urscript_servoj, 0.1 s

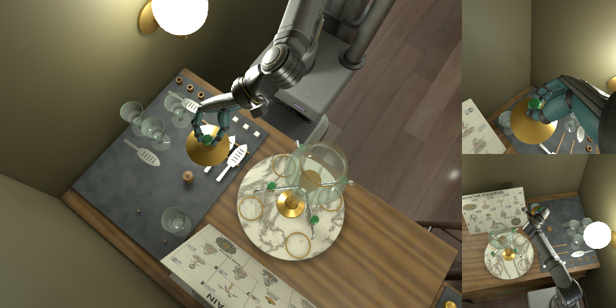R joints -18 1 0 94 134 -58 -58, 543 46 394, 61 18 -77, 27 -96 -2, 16, tips 14 24 104, 20 53 105, 6 52 105. Torso joints 499. Base. Camera 729 252 1044, -27 -21 -94, -61 79 0
servoj([-0.3149, 0.0105, 0.0045, 1.6336, 2.3375, -1.0195, -1.0160])
rq_move(206)
set_thumb([0.014, 0.024, 0.104])
set_index([0.020, 0.053, 0.105])
set_middle([0.006, 0.052, 0.105])
set_torso([0.499])
set_base([0.000, 0.000, 0.0000])

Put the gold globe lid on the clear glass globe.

servoj([-0.3819, -0.0400, 0.0742, 1.5408, 2.3704, -1.1707, -1.0663])
rq_move(252)
set_thumb([0.016, 0.039, 0.100])
set_index([0.019, 0.044, 0.102])
set_middle([0.005, 0.045, 0.102])
set_base([0.000, 0.000, 0.0001])
